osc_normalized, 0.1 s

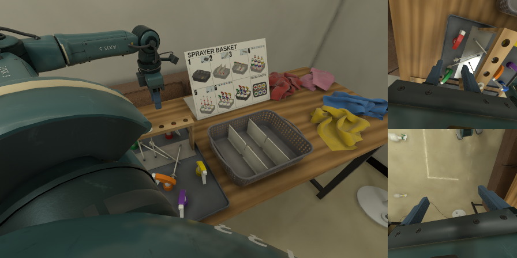R 363 -314 1119, 0 0 -100, 0 100 0, 110. L 317 550 990, -1 0 -100, -28 -96 0, 42. Base. Head 50 45. Camera 81 62 1379, 45 54 -71, 77 -64 0

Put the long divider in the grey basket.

[0.000, 0.000, 0.000, 0.000, 0.000, 0.000, -1.00, -0.112, 0.122, 0.000, 0.000, 0.000, 0.000, 0.23, 0.000, 0.000, 0.000, 0.000, 0.000]
